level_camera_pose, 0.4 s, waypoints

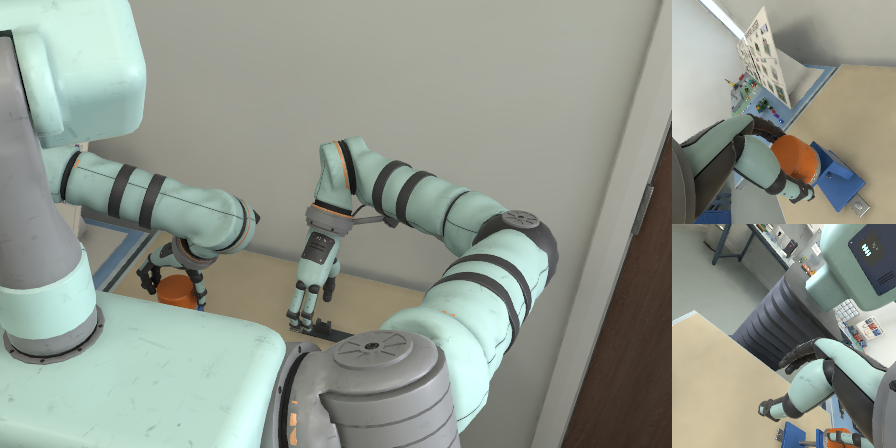R -19 745 728, -2 100 0, -47 -1 -88, 50, tips 12 8 105, 18 70 105, 3 70 106. L -228 784 801, -1 100 0, 92 1 -40, 66, tips 13 1 105, 18 -79 106, 3 -78 106. Base. Camera 931, 1 63 78, 100 -1 0
R495686432498600500453499412050t500500500i500500500m500500500 L443696450499600500592501460066t500500500i500500500m500500500 B500500500

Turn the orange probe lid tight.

L439684448499600500592501460079t500506500i500493500m500493500
